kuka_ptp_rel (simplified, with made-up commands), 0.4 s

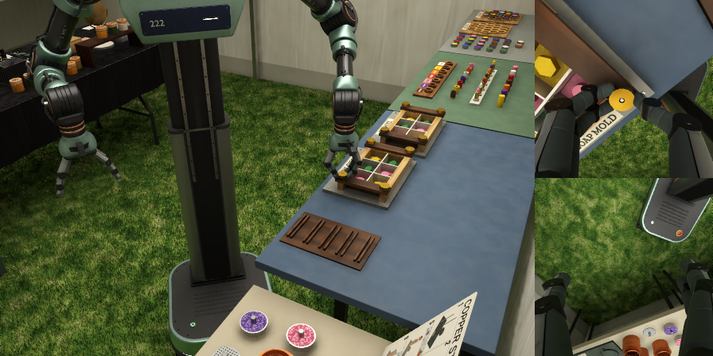R joints -28 33 131 29 -98 -91, 269 -309 192, 0 0 -100, -38 92 0, 126, tips 0 -75 146, 12 74 147, -12 74 147. L joints -41 46 109 37 -63 105, 210 414 74, 0 0 -100, 0 -100 0, 20, tips 0 18 145, 12 -19 146, -12 -18 146. Torso joints 931. Base. Camera 1404 -9 881, -83 13 -55, 18 98 -4

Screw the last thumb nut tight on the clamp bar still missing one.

L: PTP_REL {A1 -0.61, A2 0.64, A3 -0.01, A4 0.51, A5 1.07, A6 -48.65}
L: GRIP(4.8)
